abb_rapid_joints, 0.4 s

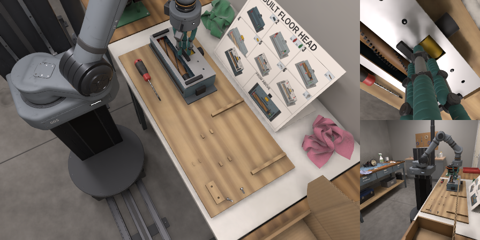R joints -52 -53 31 105 -14 52 -88, 59 473 106, 0 -1 -100, 0 100 -1, 22. Torso joints 790. Base. Camera 652 127 894, -39 22 -89, 49 87 0
MoveAbsJ [-52.4,-53.2,31.0,105.2,-13.7,51.7,-88.3], vmax, fine, tool0;
g_MoveTo 21.7;
Set_torso [790.3];
Set_base [0.0,0.0,0.0];

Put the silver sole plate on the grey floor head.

MoveAbsJ [-52.3,-53.3,32.0,105.2,-13.4,50.7,-88.0], vmax, fine, tool0;
g_MoveTo 12.3;
Set_base [-0.1,0.0,0.0];
